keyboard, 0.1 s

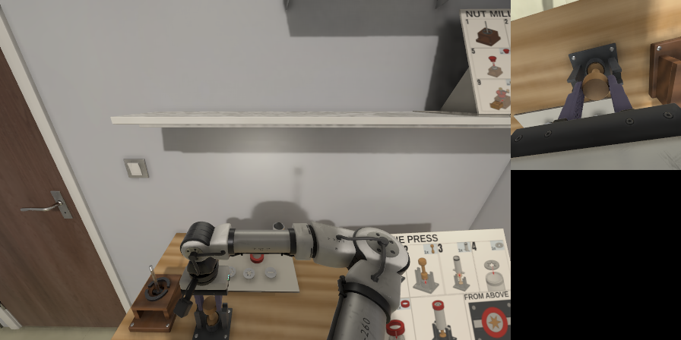R -123 512 290, 0 100 0, -100 0 1, 38. Base. Camera 606, 0 38 93, 100 0 0

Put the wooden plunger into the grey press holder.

> z18
